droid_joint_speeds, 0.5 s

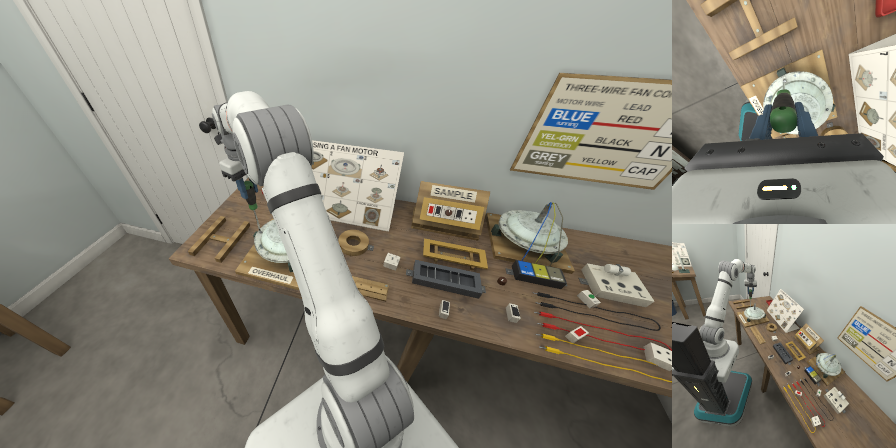R joints 5 38 71 0 71 -26, 694 -59 227, 0 0 -100, 36 -93 0, 31. Torso joints 466. Base. Head -35 43. Camera -8 102 706, 60 -42 -68, -57 -82 0

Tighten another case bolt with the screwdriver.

[0.00, -0.01, 0.03, -0.01, -0.01, -2.23, 0.80, 0.000, 0.000, 0.000, 0.000, 0.00, 0.00]
